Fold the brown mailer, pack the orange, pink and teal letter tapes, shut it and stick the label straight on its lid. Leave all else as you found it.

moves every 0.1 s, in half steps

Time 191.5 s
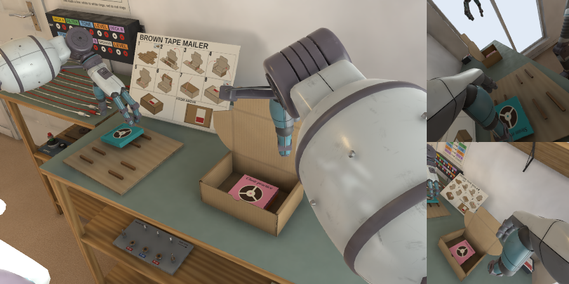C537 R532598386505598521523479595065t521515653i529601655m506601654e545567238 L416656499506600496418507557119t521511653i530372654m506372655e316601440

L490552521487514481500
L496552513494508491500
L499548506496504497500
L502540500
L502532498502500500500
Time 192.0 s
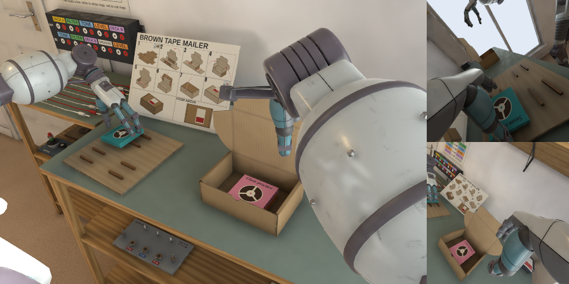C537 R532598386505598520523479595065t521515653i529601655m506601654e545567238 L416668501512599490422516561119t521514652i530371654m506370655e324606440

L500530498
L500522500
L500512502
hold
hold
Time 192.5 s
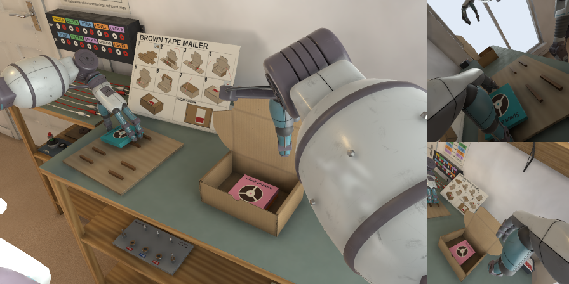C537 R532598386505598521523479595065t521515653i529601655m506601654e545567238 L416672501512599491422515561119t521514652i530371654m506370655e325607439

hold
Lt500492502i500503501m500503500
Lt500489502i500507501m500506500
Lt500486502i500509501m500509500
Lt500488501i500509500m500510500
Lt500495500m500511500
